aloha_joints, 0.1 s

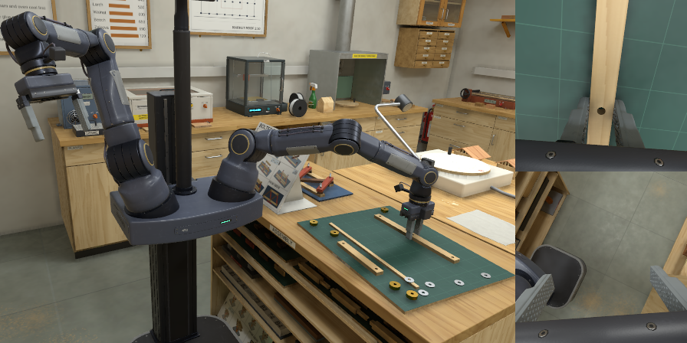R joints 25 -25 -7 95 2 89 -66, 255 -389 441, 35 20 -91, 50 -86 0, 110. L joints 28 66 -61 50 46 66 108, 441 651 23, 1 0 -100, 5 100 0, 27. Torso joints 589. Base. Camera 1236 -487 675, -80 50 -33, 51 86 4
[0.482, 1.151, -1.069, 0.879, 0.812, 1.160, 1.889, 0.24, 0.441, -0.440, -0.127, 1.655, 0.033, 1.551, -1.154, 1.00, 0.589, 0.000, 0.000, 0.000]

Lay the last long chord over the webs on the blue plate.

[0.482, 1.151, -1.069, 0.879, 0.811, 1.161, 1.890, 0.12, 0.441, -0.440, -0.127, 1.655, 0.033, 1.551, -1.154, 1.00, 0.589, 0.000, 0.000, 0.000]
